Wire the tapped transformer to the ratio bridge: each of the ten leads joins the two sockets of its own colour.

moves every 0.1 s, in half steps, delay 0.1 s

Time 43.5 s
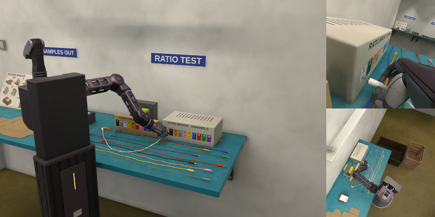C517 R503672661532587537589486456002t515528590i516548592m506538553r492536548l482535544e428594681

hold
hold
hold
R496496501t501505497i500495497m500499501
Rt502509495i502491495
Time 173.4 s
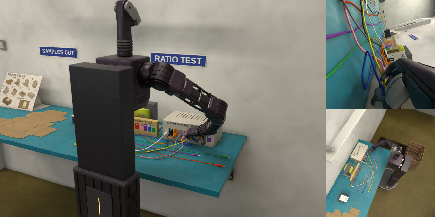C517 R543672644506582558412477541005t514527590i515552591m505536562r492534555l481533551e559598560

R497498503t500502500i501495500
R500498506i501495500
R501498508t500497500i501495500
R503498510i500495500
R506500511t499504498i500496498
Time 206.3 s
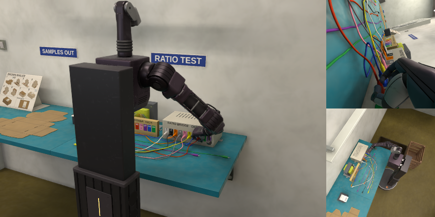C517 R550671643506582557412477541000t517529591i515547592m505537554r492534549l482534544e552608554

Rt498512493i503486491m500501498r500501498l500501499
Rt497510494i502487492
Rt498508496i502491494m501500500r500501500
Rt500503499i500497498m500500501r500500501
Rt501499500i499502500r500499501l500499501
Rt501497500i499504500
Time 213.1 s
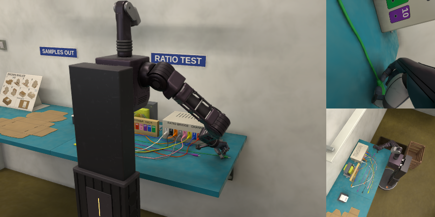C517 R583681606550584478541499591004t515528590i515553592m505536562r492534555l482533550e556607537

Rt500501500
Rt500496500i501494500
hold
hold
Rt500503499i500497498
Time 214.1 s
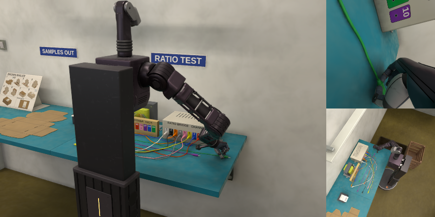C517 R583681606550584478541499591001t514529589i515550590m505536559r492534553l483533547e556607537

R497502497m500500497r500500498l500500498
R497500497t501510495i502489495r500500498l500500498
R497498499
R497494499497500499500m500500498r500500498l500501498
R496484499496496499500e513486500
R494474502494490502500t501507497i501492496m500500498r500501498
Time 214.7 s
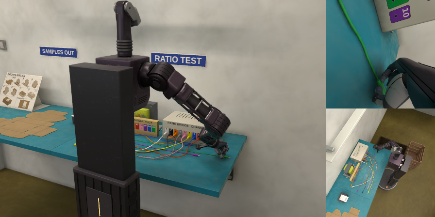C517 R583681606550584477541500591001t514529590i515549591m505536555r492533549l482534544e557606537

R490468503489482504500t501504498i501495498m500501498l500501499
R487468506483474506500
R482470508481468506500m500501499r499501499
R478474511483466506500
R471480516486464502500
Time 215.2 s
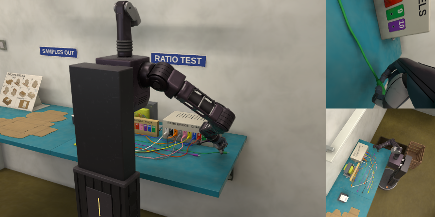C517 R581674607551583478522512597002t515529590i515549591m505537553r492535548l482535543e562600536

R468484517490464501500
R464490518492464501500
R464492520496464501500
R464494520501462502500
R466494517504462501500
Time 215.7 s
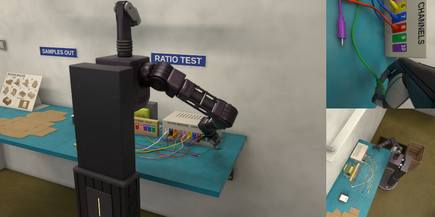C517 R573671611556582488492519598002t515529590i515549591m505538552r491535547l482535543e564597537

R465494516509462501500
R466494517512464505500
R468494517517464507500
R470494516520466508500
R471496516522468510500
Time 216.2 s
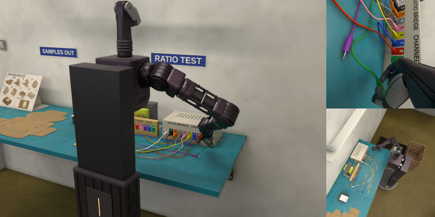C517 R565670616553584513462509592002t515529590i515549591m505538552r491535547l482535543e565595534

R474496517523468512500
R476498516523468513500
R480496517524470515500
R483498518525472517500
R485500519523472520500
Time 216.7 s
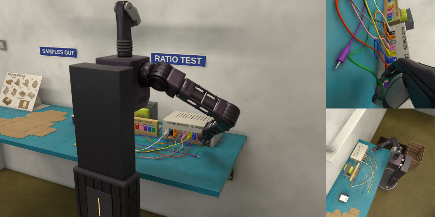C517 R559669621537583541440487579002t515529590i515549591m505538552r491535547l482535543e565596532

R487502519524474522500
R489502518524474522500
R491502518523476524500
R492502521521474525500
R492504526518472524500
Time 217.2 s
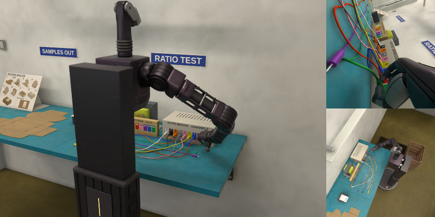C517 R557669626514578561430464562002t515529590i515549591m505538552r491535547l482535543e563599536

R493504530515470520500
R493504532511468515500
R495502531508470512500
R496502520
R496500508501492502500t501506497i501494497r500501499
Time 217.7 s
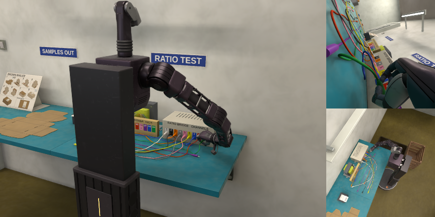C517 R554670633485571569425447538002t515529590i515549591m505538552r491535547l482535543e555605555

Rt500504498i500496498
hold
Ri501496498
hold
R498498501499500498500
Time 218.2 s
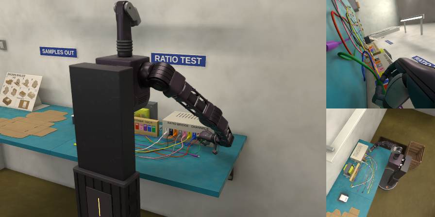C517 R554670634482570569424446535002t515528590i515549591m505538552r491536547l482535543e553606560

R499500504494500489500
R500500506489500478500
R501502508486500471500
R502502508485500467500
R501502510485500467500
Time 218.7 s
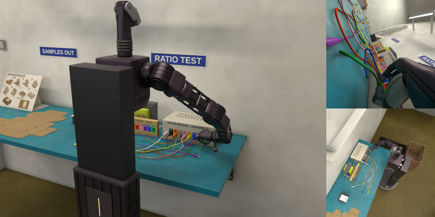C517 R555671635492577564417460539002t514528590i516549591m505538552r491536547l482535543e558601556

R501502510486500471500
R501500508489500480500
R502498508
R501498508
R501500508
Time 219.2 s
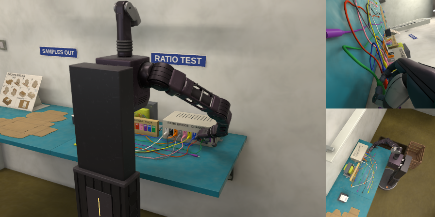C517 R556672637506582557412478541002t514528590i516549591m505538552r491536547l482535543e561597556

hold
hold
hold
R499498503t501508496i501493496m500500501r500500501
R499496503t502511494i502489494
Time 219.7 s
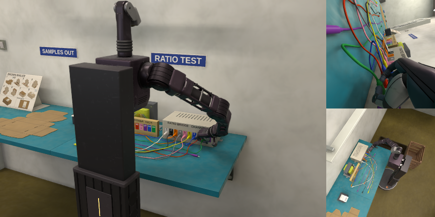C517 R557672638506582557412478541002t515528590i516549591m505538553r491536547l482535543e560597558

R499496504t502513493i502488493
R502498506t502516492i503486491
R502500508t502518490i503484489m500500499r500501499
R502500508t502520488i503482487
R503500510t503522485i505480485
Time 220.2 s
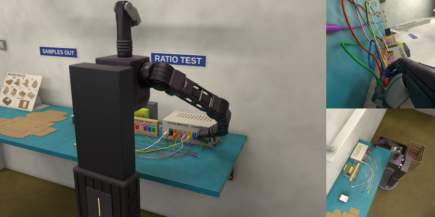C517 R557672639506582557412478541002t515529590i516548591m505538553r492536547l482535543e560597559

R504500511t503524482i505478482
R506502513i505478483
R507502515
R510502518
R511504520
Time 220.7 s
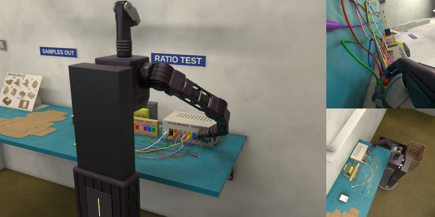C517 R558672640505582557411477541001t516529590i516549591m505538552r492537547l482535543e558598561

R510504518
R509506520
R507506523
R506506525
R508504525
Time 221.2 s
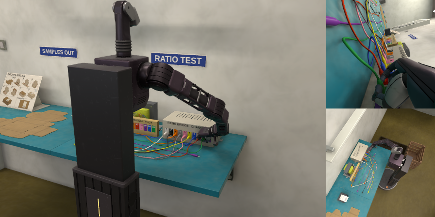C517 R558672640505581558411477540001t516530589i516549592m505538552r492537547l482535543e557598563

hold
R510504524
R511504522
R509504520
R506504517
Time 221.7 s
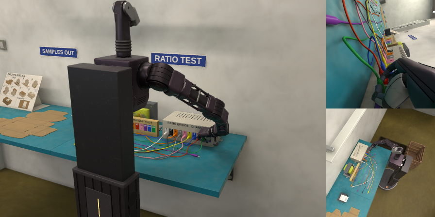C517 R558672640505581558411477540000t516530589i516549592m505538552r492537547l482535542e557599563

hold
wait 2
Rt501513493i502487492
Rt500500499i500499500
Rt500498500i500502500
Rt500496500i499504500
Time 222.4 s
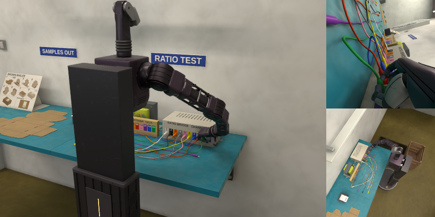C517 R558672641506581558411477540001t517529589i516549591m505538552r492537547l483535542e557598563

Rt499495501i499506500m500499502r500499501l500499501
Rt498495501i498507501m500499506r500497503l500498505
Rt498498501i498507501m500498506r500499504
Ri499506501m500500505r499499503l499499509
R499496511i499504501m500500504r500501504l497501508
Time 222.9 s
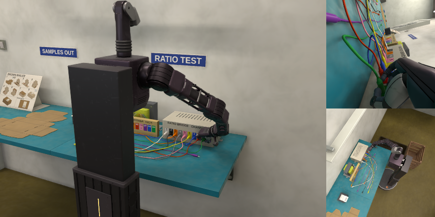C517 R559672641507580559411478540009t515524590i514555591m505536558r492535550l484532545e557599562

R494482502m500501503r500499504l497501508
R489462493492506502500i500499500l497501506
R486448483492516501500i500497500m500500501l497501505
R484446478490526501500m500500501r500500501
R481458475488534502500i500498500l500501501
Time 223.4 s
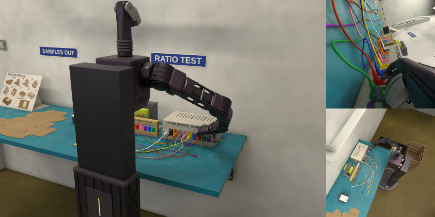C517 R557666640509582557413478545010t515524590i514557592m505537562r492534555l481533553e564593556

R481472475488538502500l502500499
R482480476488540502500l502499497
R484484476490540501500
R484486476490540501500l501500497
R483490474492540501500
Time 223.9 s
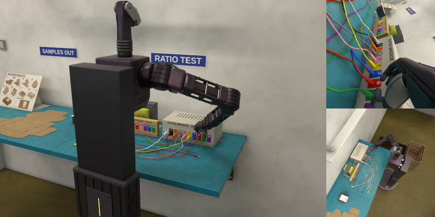C517 R554659633524587544432483571009t515524590i514555592m505536562r492534556l482532552e570583548

R482492476494540500500
R484496476493540498500
R484498476493542498500
R484500476493542498500
R484500476495542497500e493516504
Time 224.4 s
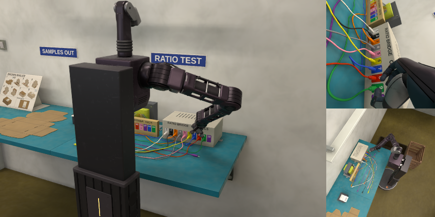C517 R551658626537589526463488592009t514524590i514555592m505536562r492534556l482533550e570583545

R484502478494540496500
R484506478494540496500
R484510478494540496500
R484514476494542496500
R484520476494542496500
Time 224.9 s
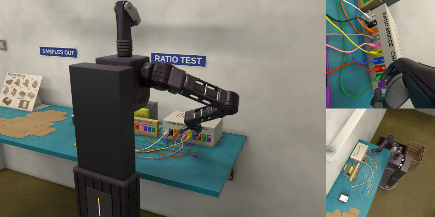C517 R548659620545589508496493600009t514524590i514555592m505536562r492534556l482533550e567589548

R484526478494542494500
R479526488496534493500e464556514
R478522497496524495500e448584477
R484520497497516497500e428608441
R482514504499512496500e396626425
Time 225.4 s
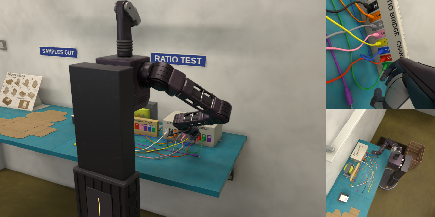C517 R544665616548587491524497597009t514524590i514555592m505536562r492534556l482533550e557606546

R495518491498516494500e360628417
R508528472493524492500e368598436
R510538465491528490500e389566462
R502528480493520492500e427538490
Re460520498
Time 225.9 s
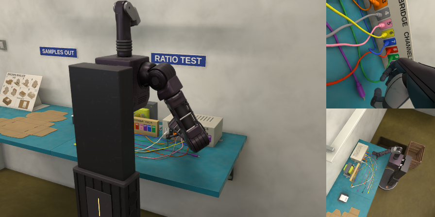C517 R543671611549585478540500592009t514524590i514555592m505536562r492534556l482533550e530627534

hold
hold
hold
R496512499502510499500e476508504
R494526496502518499500e453516505
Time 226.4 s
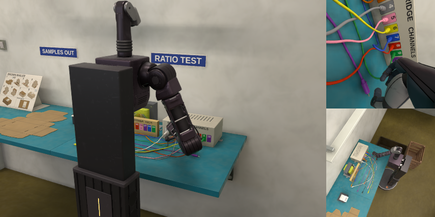C517 R544672611549584477542500591009t514524590i514555592m505536562r492534556l482533550e528628534

R494538494500518500500e443520506
R494538496500512500500e451516503
R497536497500506500500e461512504
R498528501e473508502
R498518501
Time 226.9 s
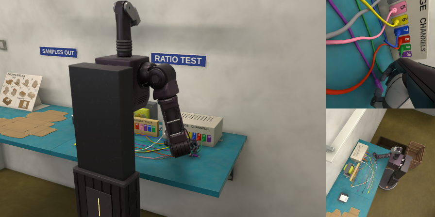C517 R543681609546584472552500585009t514524590i514555592m505536562r492534556l482533550e516632535

hold
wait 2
Rt500504500i500495500
hold
hold
Rt500502500i501495500
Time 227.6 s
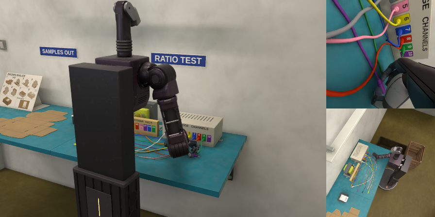C517 R543681610547584472552499585006t514527590i515554592m505536562r492534556l482533550e516632535

Ri501495500
Rt500497500i501495500
Ri501494499
Ri501494499
hold
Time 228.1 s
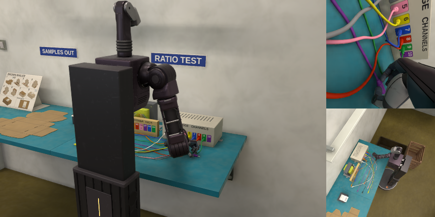C517 R543681610547584472552499585005t514526590i515552592m505536562r492534556l482533550e516632536

Rt501502499i501497498
Rt501507497i501493496m500500498r499500498l500500498
Rt501511495i502489494m500500497
Rt501510496r500500497
Rm500500497l501500498
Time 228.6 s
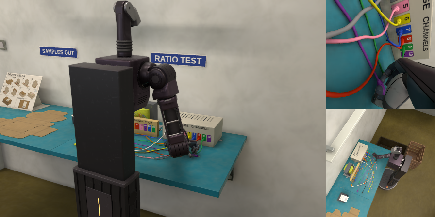C517 R543681610546584472552499585002t515528589i515549590m505537560r491534554l482533549e516632535

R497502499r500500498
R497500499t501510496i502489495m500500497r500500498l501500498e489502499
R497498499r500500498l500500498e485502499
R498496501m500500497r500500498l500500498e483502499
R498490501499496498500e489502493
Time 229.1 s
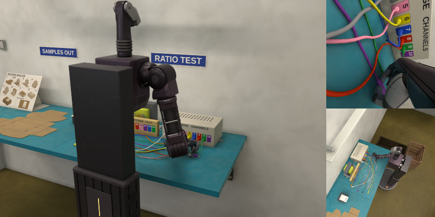C517 R543681609546584472552500585001t515529590i515549591m506537556r492534551l483533546e514632535

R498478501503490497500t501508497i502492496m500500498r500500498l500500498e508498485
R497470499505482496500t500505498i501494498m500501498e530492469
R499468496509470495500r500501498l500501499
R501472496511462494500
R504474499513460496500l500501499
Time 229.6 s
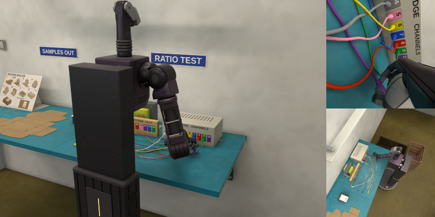C517 R543676609552584483539495592002t515529590i515548592m506538553r492534548l482534544e519630527

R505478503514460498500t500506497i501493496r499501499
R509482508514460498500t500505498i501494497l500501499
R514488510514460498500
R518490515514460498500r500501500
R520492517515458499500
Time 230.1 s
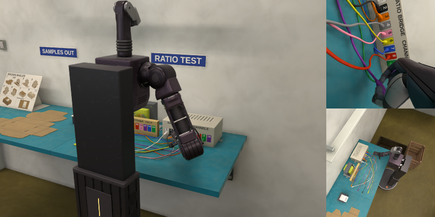C517 R545671611555583510506483598002t515528590i515548592m506538553r491535547l482535543e532624518

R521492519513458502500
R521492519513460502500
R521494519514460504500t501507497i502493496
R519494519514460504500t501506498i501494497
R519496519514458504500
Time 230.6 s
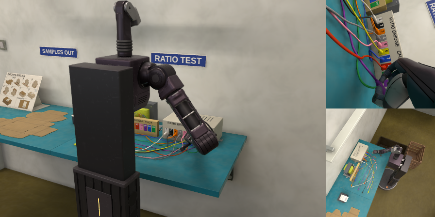C517 R550669617546581538474472592002t515529590i516548592m506538553r492536547l482535542e545615517

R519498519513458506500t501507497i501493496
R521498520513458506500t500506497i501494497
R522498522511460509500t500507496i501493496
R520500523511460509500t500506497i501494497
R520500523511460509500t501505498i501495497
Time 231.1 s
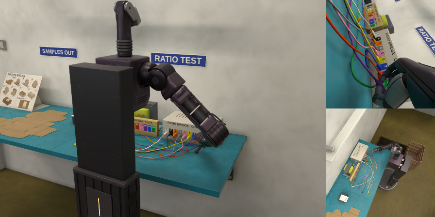C517 R555669622525577558447461575002t515529590i515548592m506538553r492536547l482535542e554609525

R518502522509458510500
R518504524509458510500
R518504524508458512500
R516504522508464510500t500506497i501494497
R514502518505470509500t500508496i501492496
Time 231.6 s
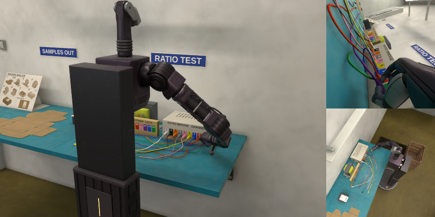C517 R559670628497573569429450550002t515529590i515548592m506538553r492536547l482535542e555608544

R511506513502476508500t500505497i501495497
R506502511502480506500
R502498506501488504500t500506497i501494497
Rt501508496i502493496
R499498496t500506497i501494497
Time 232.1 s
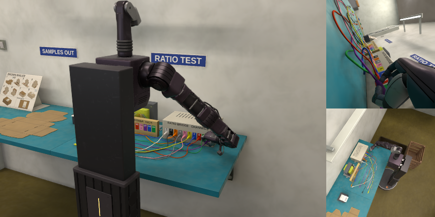C517 R561670631482570569424445536002t515528590i515548592m506538553r492536547l482535542e548608566

Rt500505498i501495498
hold
hold
R499504504494500487500
R501508508488498477500
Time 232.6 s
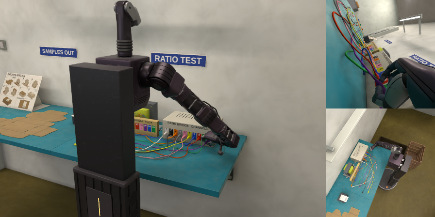C517 R561670631482571569424446536002t515529590i516548592m506538553r492536547l482535542e549608564

R501510508486498469500t501506498i501494497
R501510510485500467500t501507497i501493496
R499510511485502467500t501506498i501494497
R501506510486500471500t501507497i501493496
R501504508491500480500t500506498
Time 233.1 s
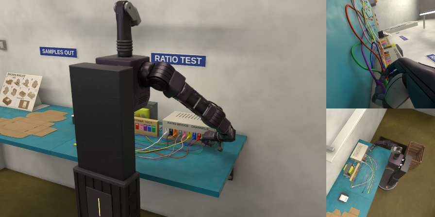C517 R562673633501580559413471541001t515529590i516548592m506538553r492536547l482535542e556604554

R503502510i500494497
R504502511t500507497i500493496
R502502514t501508496i501492496
Rt501510495i502491495
Rt500511495i502490495
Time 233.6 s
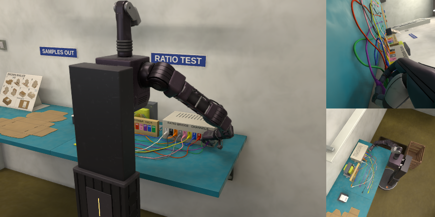C517 R563674634506582557412478541002t516528590i516548592m506538553r492536547l482535542e557603555

Rt500512494i502489494
Ri502489493
hold
hold
hold
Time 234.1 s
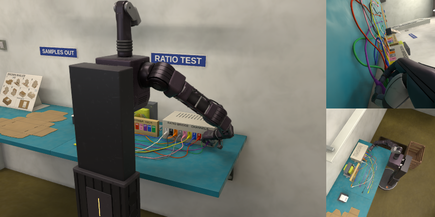C517 R563674634506582557412478541001t516528590i515547592m506538553r492536547l482535542e557603555

R493498504
R490494503
R494490500
R496486499
R501490502
R501494504t500509496i502492496
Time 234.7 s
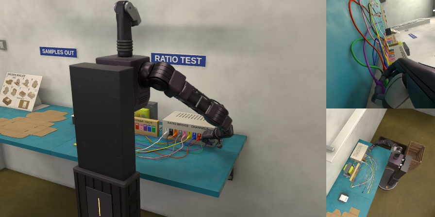C517 R563672635506582557412478541001t516528590i515547592m506538553r492536547l482535542e558602553

R501498504t499506497i501495497
Rt499507497i501494497
Rt500508496i501492495
Rt500509496i502491495
Rt500511495i502490494
